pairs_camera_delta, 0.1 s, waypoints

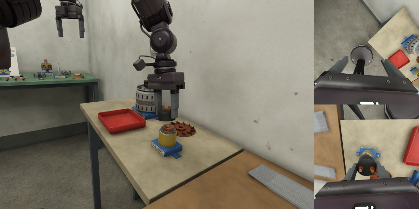R 29 25 494, 5 98 18, -67 -10 73, 55. L -418 -339 779, -6 95 30, 97 13 -22, 110. Base. Camera 291, 6 -95 -30

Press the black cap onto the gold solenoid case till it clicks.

R: position x=+4 y=+10 z=-1 rotation rx=+0.0 ry=+0.5 rz=-0.1 grip=-10 | L: position x=-1 y=+0 z=+0 rotation rx=+0.0 ry=+0.0 rz=-0.1 | base forward=+0 left=+0 turn_left=+0.0
